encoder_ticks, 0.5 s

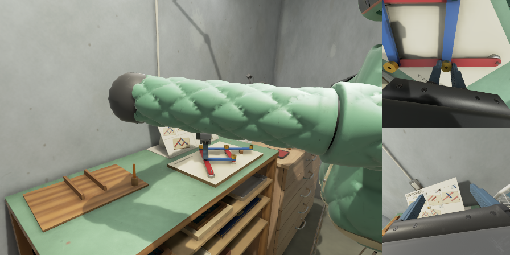R joints -28 56 47 127 49 -34 -146, 623 -668 1182, 100 -3 -7, -5 -97 -23, 110. L joints 94 4 -103 101 -89 76 -69, 602 -251 937, 0 0 -100, -25 97 0, 23. Torso joints 689. Camera 308 676 1345, 35 -89 -28, -93 -37 0
1729,2690,2581,3490,2603,1662,390,110,3117,2091,871,3195,1036,2914,1263,23,689

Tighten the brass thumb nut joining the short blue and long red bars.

1729,2690,2581,3490,2603,1661,390,110,3116,2092,873,3195,1037,2915,1261,0,689
